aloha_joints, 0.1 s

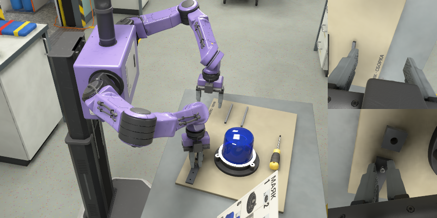R joints 122 56 41 129 60 83 -59, 393 -252 885, 4 -17 -99, 98 22 0, 18. L joints 105 20 78 101 -48 -97 8, 440 1 979, 0 0 -100, -98 17 0, 78. Torso joints 753. Base. Camera 388 -1187 1864, -9 79 -61, 100 9 -3
[1.830, 0.354, 1.360, 1.762, -0.838, -1.691, 0.132, 0.83, 2.134, 0.971, 0.712, 2.249, 1.053, 1.455, -1.023, 0.19, 0.753, 0.000, 0.000, 0.000]

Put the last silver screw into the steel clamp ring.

[1.830, 0.354, 1.360, 1.761, -0.838, -1.691, 0.132, 0.83, 2.134, 0.971, 0.712, 2.249, 1.053, 1.455, -1.023, 0.00, 0.753, 0.000, 0.000, 0.000]
